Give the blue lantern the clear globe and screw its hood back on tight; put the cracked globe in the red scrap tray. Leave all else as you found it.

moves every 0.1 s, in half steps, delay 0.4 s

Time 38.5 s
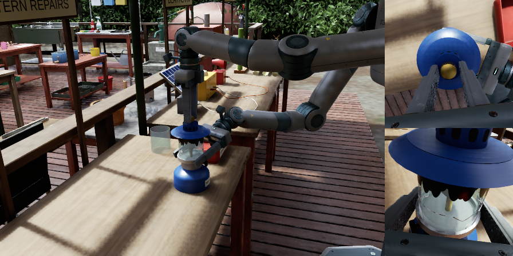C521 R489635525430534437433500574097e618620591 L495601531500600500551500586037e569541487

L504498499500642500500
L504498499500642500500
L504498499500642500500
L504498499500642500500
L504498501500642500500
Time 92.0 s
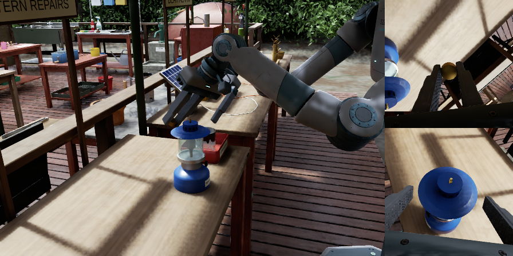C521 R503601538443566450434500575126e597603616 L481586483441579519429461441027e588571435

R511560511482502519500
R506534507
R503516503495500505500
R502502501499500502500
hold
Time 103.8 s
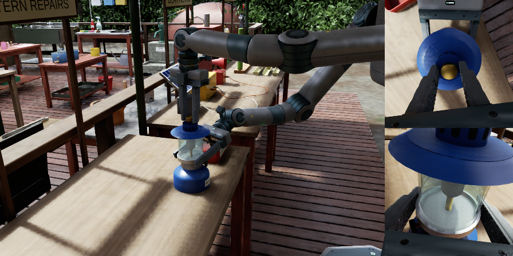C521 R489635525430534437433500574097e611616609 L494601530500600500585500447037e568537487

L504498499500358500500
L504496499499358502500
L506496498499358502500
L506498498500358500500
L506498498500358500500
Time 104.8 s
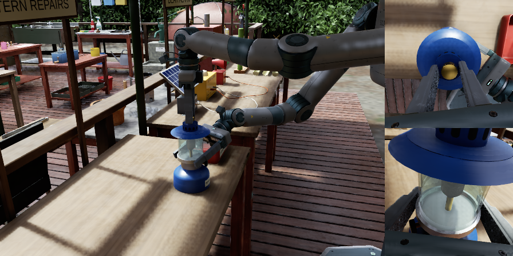C521 R489635526430534437433500574097e611616609 L495601530500600500504500600037e568541487

L506498500498358501500
L506498500498358501500
L506498498500358500500
L504496499500358500500
L503498497500368500500
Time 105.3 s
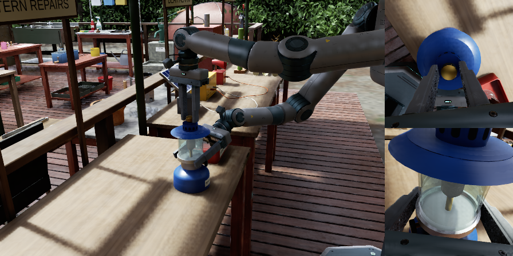C521 R489635526430534437433500574097e611616609 L494601530500600500415500553037e569543489

L504498499500408500500
L506498498
hold
L506496498500496500463
L504498499
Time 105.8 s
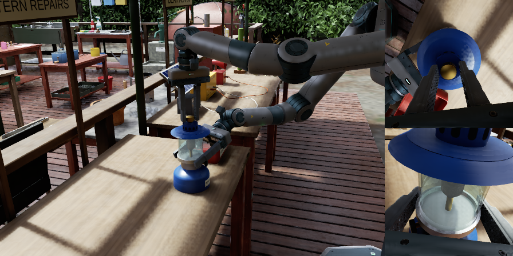C521 R489635526430534437433500574097e611616609 L494601530500600500410501457037e569544490

hold
hold
L504498499501512502500
L504498499501552502500
L504498499500596500500
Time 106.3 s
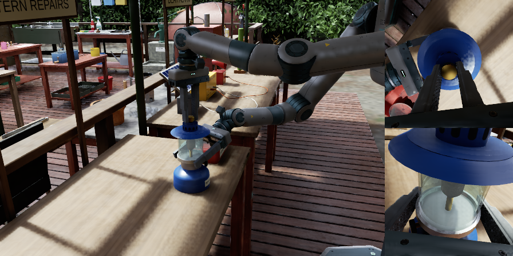C521 R489635525430534437433500574097e611616609 L495601530501600500416501445027e569545490

L504498499500626500500
L504498499500638500500
L504498499500642500500
L504498499500642500500
L504498499500642500500
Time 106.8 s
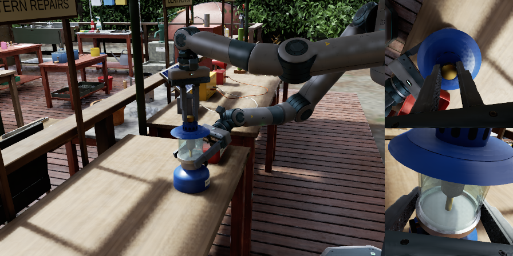C521 R489635525430534437433500574097e611616609 L495601530500600500403500477027e569544490

L506498498500642500500
L506498498500642500500e502496506
L506498498500642500500
L506498498500642500500
L506498498500642500500
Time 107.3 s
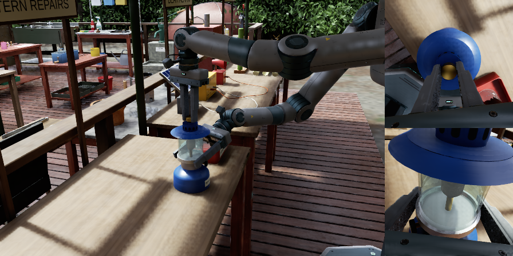C521 R489635526430534437433500574097e611616609 L494601530500600500430500572027e569542489

L506498498500644500500
L506498498500644500500
L505498496500642500500
L505498496500642500500
L505498496499642498500
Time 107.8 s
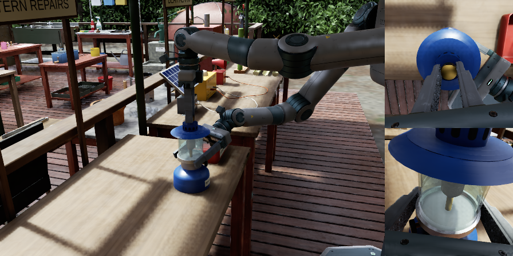C521 R489635526430534437433500574097e611616609 L494601531500600500527500596027e568541488

L505498496499642498500
L505498496500642500500
L505498496500642500500
L505498496500644500500e499500513
L503498497500644500500
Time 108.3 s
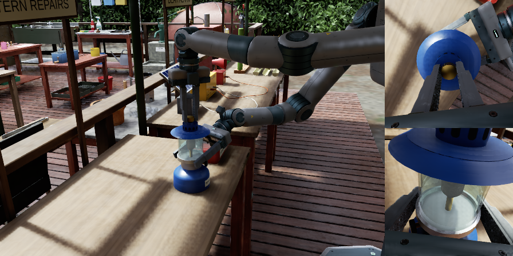C521 R489635525430534437433500574097e611616609 L495601531500600500597500525027e568539486

L503498497498642501500
L503498497498642501500
L503498497498642501500
L503498497500632500500
L503498497500592500500
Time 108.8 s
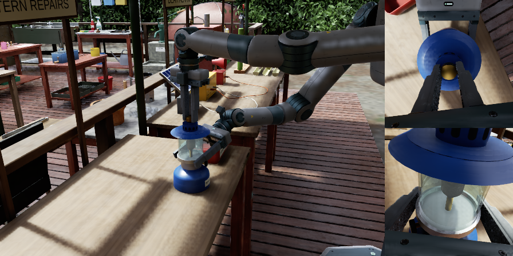C521 R489635525430534437433500574097e611616609 L495601531500600500570500428027e568538486

hold
hold
hold
hold
L503498497498500501510
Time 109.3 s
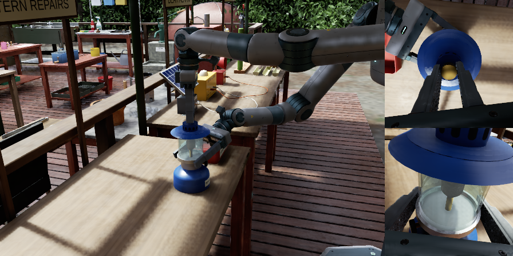C521 R489635525430534437433500574097e611616609 L495601530500600500488500401027e568536486

hold
hold
L504496501500470500500
L504496501501426502500
L504496501501386502500
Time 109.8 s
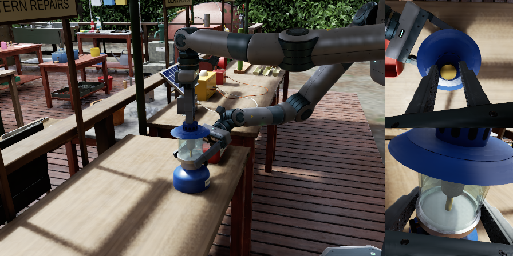C521 R489635525430534437433500574097e611616609 L495601530500600500484500401037e568536486

L504498499500366500500
L504498499500360500500
L504498499500358500500
L506498498501358502500e499512511
L506498498501358502500
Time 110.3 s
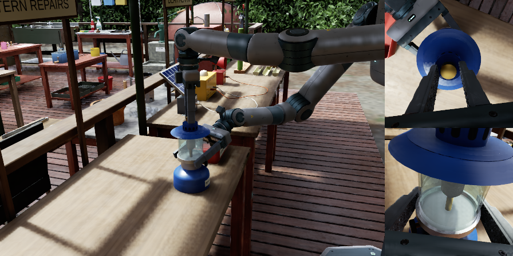C521 R489635525430534437433500574097e611616609 L495601530500600500528500404037e568536486

L506498498501358502500
L504498499500356500500
L504498499500356500500
L504498501500358500500
L504498499501358502500
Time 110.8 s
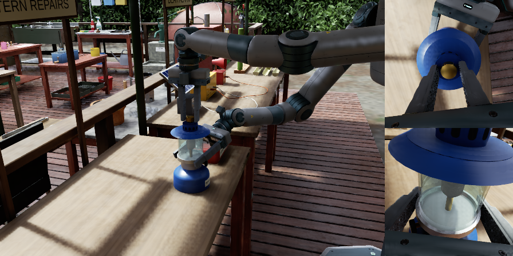C521 R489635525430534437433500574097e611616609 L495601530500600500597500475037e568538487

L504496499501358502500
L506496498501358502500
L506498498500358500500e503512518
L506498498500358500500
L506500498500356500500
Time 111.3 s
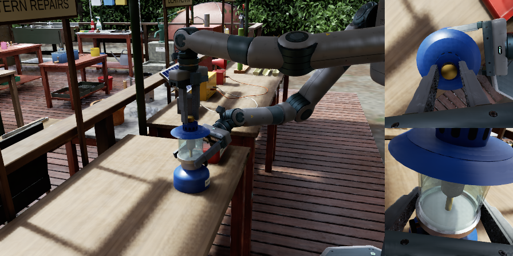C521 R489635525430534437433500574097e611616609 L494601530500600500570500572037e568539487

L504498499500356500500
L504498499500358500500
L504498501500358500500
L504498501500358500500
L504498501500358500500
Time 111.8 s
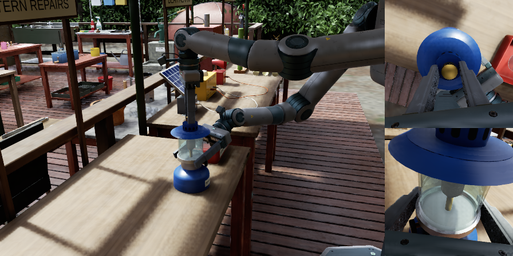C521 R489635525430534437433500574097e611616609 L495601530500600500473500596037e569542488

L506498498498358501500
L506498498500386500500
L506496498500432500500
hold
L504496499500492500463
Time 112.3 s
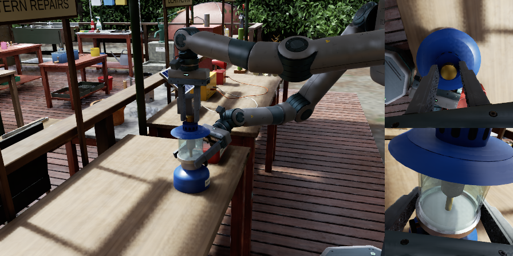C521 R489635525430534437433500574097e611616609 L494601530500600500403500525037e569543489

hold
hold
hold
hold
L504498499500530500500
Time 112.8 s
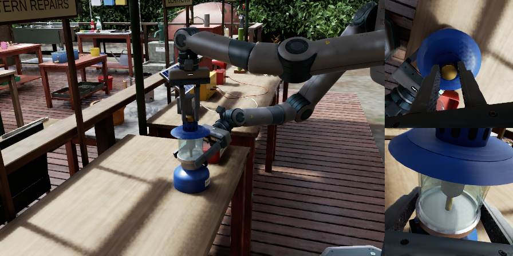C521 R489635525430534437433500574097e611616609 L495601530500600500401500484027e569544489

L504498499500574500500
L504498499500614500500
L504498499500634500500e500490508
L504498499500640500500
L504498499500642500500
L506498498500642500500
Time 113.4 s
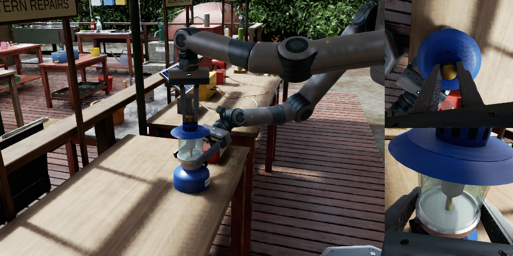C521 R489635525430534437433500574097e611616609 L495601530500600500400500509027e569543489

L506498498500642500500
L506498498500642500500
L506498498500642500500
L506498498500644500500
L506498498500644500500
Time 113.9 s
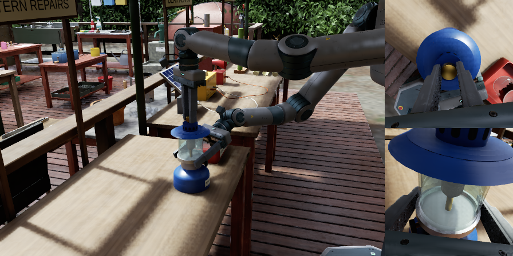C521 R489635525430534437433500574097e611616609 L494601530500600500456500590027e569541488

L505498496500642500500e499496511
L505498496500642500500
L505498496500642500500
L505498496500642500500
L505498496500642500500
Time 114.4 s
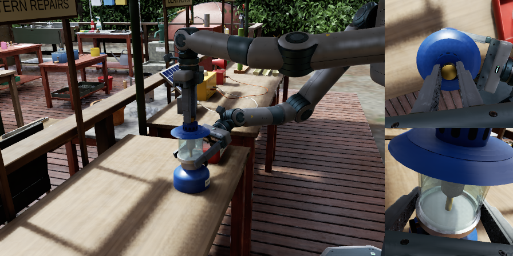C521 R489635525430534437433500574097e611616609 L494601531500600500556500583027e568539487

L505498496500642500500
L505498495500644500500
L503498495500642500500
L503498495500642500500
L503498495500642500500
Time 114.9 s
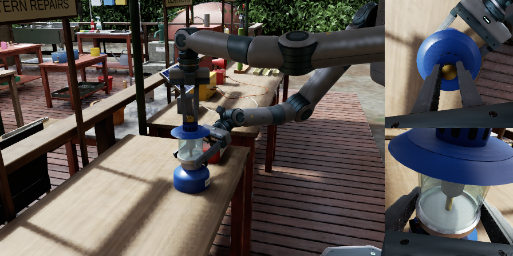C521 R489635525430534437433500574097e611616609 L495601531500600500600500494027e568539486

L503498497498642501500
L503498497498642501500
L503498497498614501500
L501498498500570500500
hold
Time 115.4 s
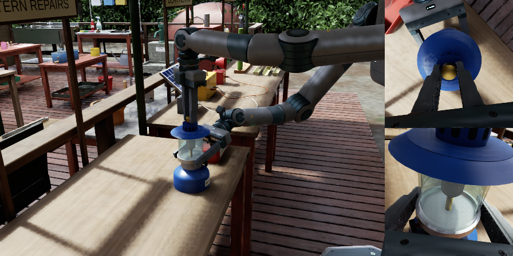C521 R489635525430534437433500574097e611616609 L495601531500600500535500406027e568536486

hold
hold
hold
L503498497499498502510
L503498497499498502509
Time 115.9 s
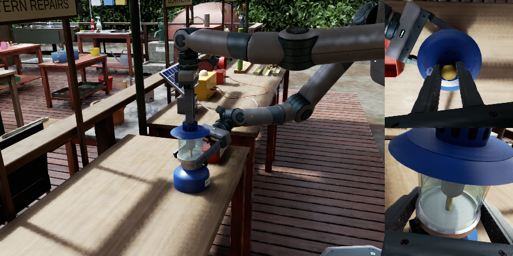C521 R489635525430534437433500574097e611616609 L495601530501600500484500401027e568536486

L504498499
L504498501500500500500
L504496501500490500500
L504496501500448500500e503508518
L504496499500404500500
L506500498500374500500
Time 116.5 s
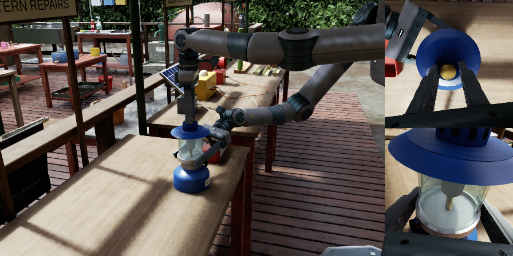C521 R489635525430534437433500574097e611616609 L494601530500600500484500401036e568536485

L506498498500362500500
L506498498500358500500
L504498499501358502500
L504498499501358502500
L504498499500358500500
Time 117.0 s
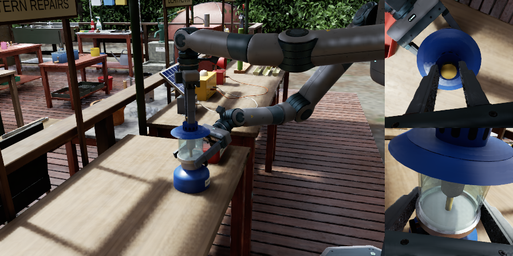C521 R489635525430534437433500574097e611616609 L494601530500600500528500404036e568537487

L504498499500358500500
L504498499500358500500
L506498498500358500500e503512512
L506498498501356502500
L506498498501356502500
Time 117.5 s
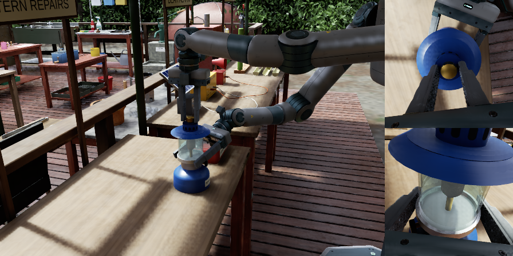C521 R489635525430534437433500574097e611616609 L494601530500600500597500475036e568538486

L504496499498358501500
L504496499500358500500
L504498499500358500500
L504498499500358500500
L504498499500358500500
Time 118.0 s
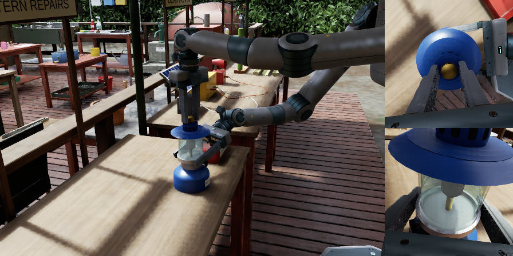C521 R489635525430534437433500574097e611616609 L495601530500600500569500572036e568540487

L504498499500358500500
L504498501498358501500e505512519
L506498500498358501500
L506498500498358501500
L506496498500356500500
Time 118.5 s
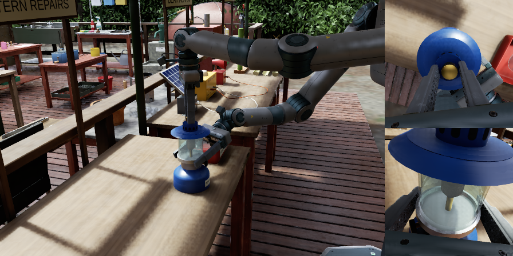C521 R489635525430534437433500574097e611616609 L494601530501600500473500596036e568541488

L504498499501368502500
L504498499500408500500
hold
L504496499500484500500
L506496498500496500464
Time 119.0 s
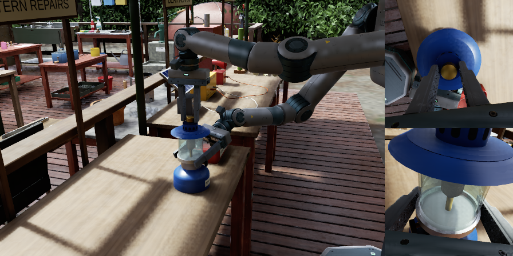C521 R489635525430534437433500574097e611617609 L495601530500600500403500525036e569543489

hold
hold
L504498499
L504498499500512500500
L504498499500552500500
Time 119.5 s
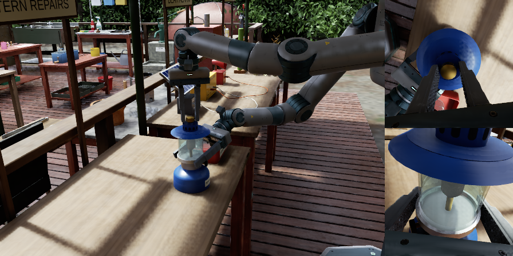C521 R489635526430534437433500574097e611617609 L494601530500600500401500484036e569544489

L504498499500594500500
L504498499500626500500
L504498499500638500500
L504498499500642500500
L504498499500642500500
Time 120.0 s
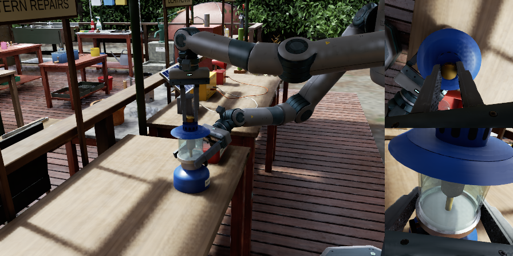C521 R489635526430534437433500574097e611617609 L495601530500600500400500500027e569544489

L506498498500642500500
L506498498500642500500
L506498498500642500500
L506498498500642500500
L506498498500642500500
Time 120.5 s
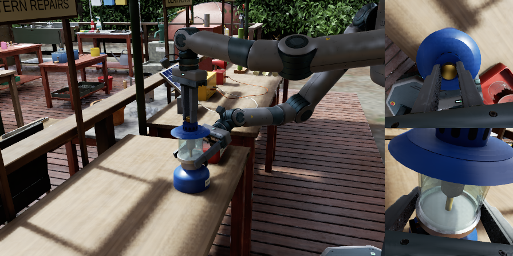C521 R489635526430534437433500574097e611617609 L494601530500600500447500585027e569542488

L505498496500644500500e499496513
L505498496500644500500
L505498496500642500500
L505498496500642500500
L505498496500642500500
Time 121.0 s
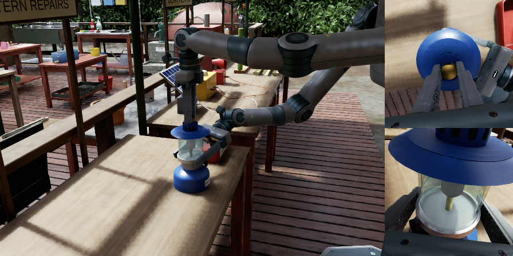C521 R489635525430534437433500574097e611617609 L494601531500600500546500589027e568540487

L505498496500642500500
L503498497500642500500
L503498497498642501500
L503498497498642501500
L503498497498644501500
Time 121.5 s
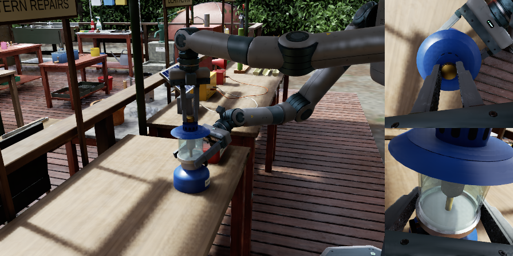C521 R489635525430534437433500574097e611615609 L495601531500600500600500504027e568539486

L503498497500644500500
L503498497500644500500
L503498497500632500500e500498515
L503498497498590501500
L503498497498546501500
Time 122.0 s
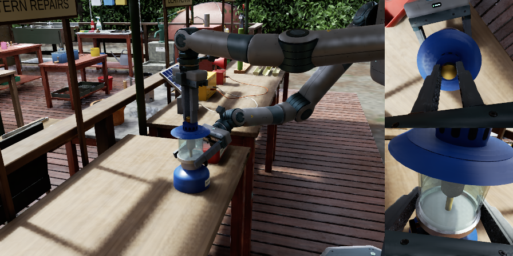C521 R489635525430534437433500574097e611615609 L495601531500600500553500415027e568537486

hold
hold
hold
L503498497500500500510
L503498497500500500509
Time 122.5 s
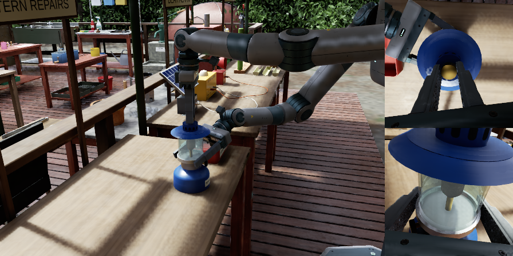C521 R489635525430534437433500574097e611616609 L495601530500600500485500401027e568536486

hold
L504498501498470501500
L504498501498426501500
L504498501498386501500
L504498499501366502500
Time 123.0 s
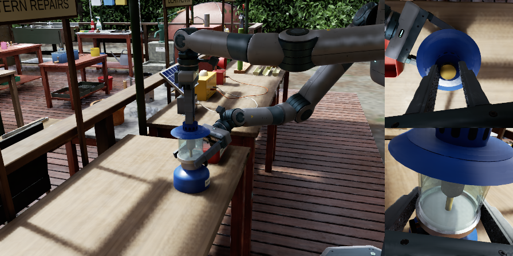C521 R489635525430534437433500574097e611616609 L495601530501600500484500401036e568536486

L504498499501360502500
L504496499501358502500
L506496498500358500500e502508516
L506498500500358500500
L506498498500358500500
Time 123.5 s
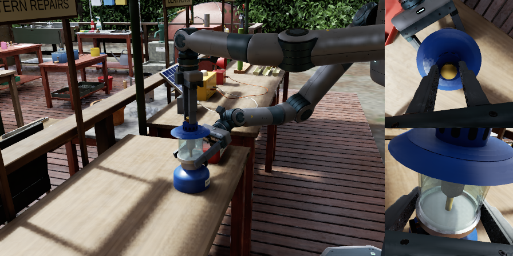C521 R489635525430534437433500574097e611616609 L494602530500600500547500412036e568537487

L504500499500358500500
L504498499501356502500
L504498499501356502500
L504496499501358502500
L504496499500358500500e505510517
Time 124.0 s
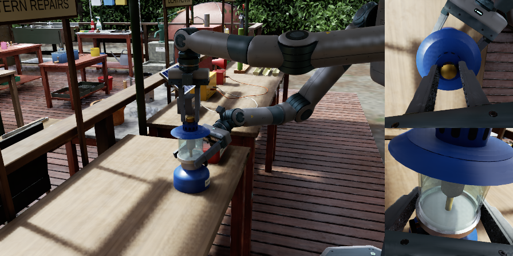C521 R489635525430534437433500574097e611616609 L495601530500600500600500496036e568538487

L504498499500358500500
L506498500500358500500
L506498498500358500500
L504498499500358500500
L504498499500358500500
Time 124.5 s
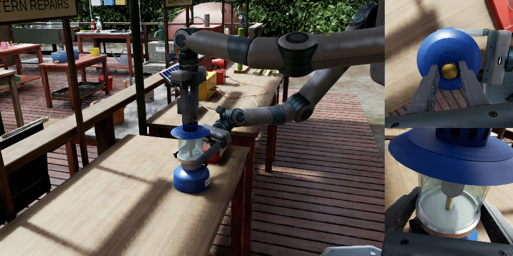C521 R489635525430534437433500574097e611616609 L494601530500600500553500585036e568539487

L504498501500358500500
L504498499498356501500
L504498499498356501500
L506498498498358501500
L506498498500358500500
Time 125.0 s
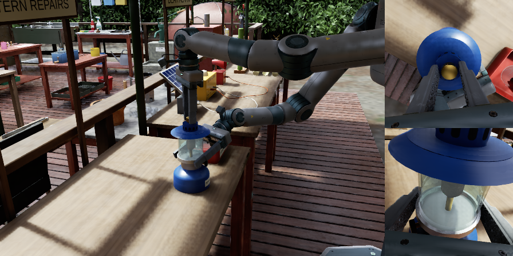C521 R489635525430534437433500574097e611616609 L494601530500600500454500589036e569541488

L506498498500358500500e505512517
L504498499500358500500
L504498501500386500500
L504496499500432500500
hold
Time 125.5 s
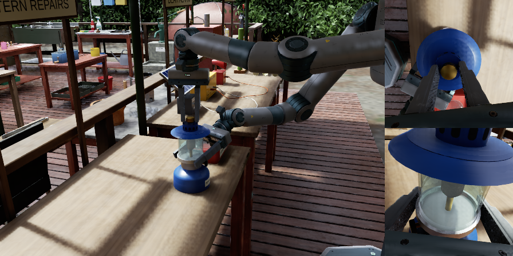C521 R489635526430534437433500574097e611616609 L494601530500600500400500504036e569543489

L506498498500492500464
hold
hold
hold
hold
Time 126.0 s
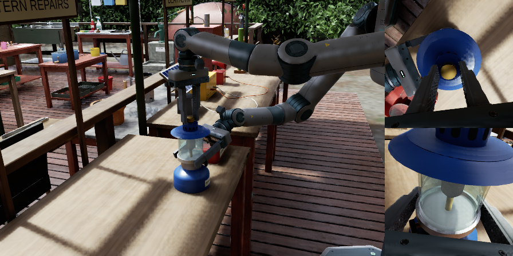C521 R489635526430534437433500574097e611616609 L494601530500600500416500446035e569545490

L504498499500530500500
L504498499500574500500
L504498499500614500500
L504498499501634502500
L504498499501640502500
L504498499500642500500
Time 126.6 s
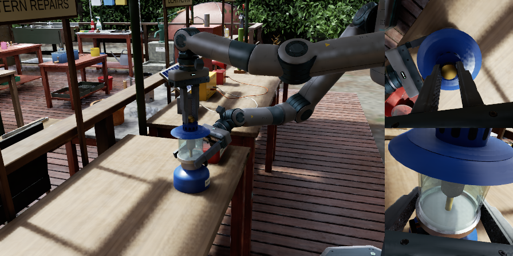C521 R489635525430534437433500574097e611616609 L495601530501600500412501453027e569545490

L504498499500642500500
L504498499500642500500
L504498499500642500500
L504498499500644500500
L504498499500644500500
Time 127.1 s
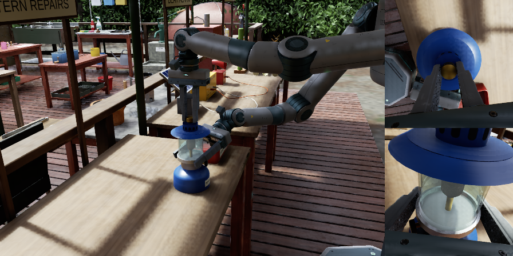C521 R489635525430534437433500574097e611616609 L495601530500600500411500546027e569543489

L506498498500642500500
L505498496500642500500
L505498496500642500500
L505498496500642500500e499498511
L505498496500642500500
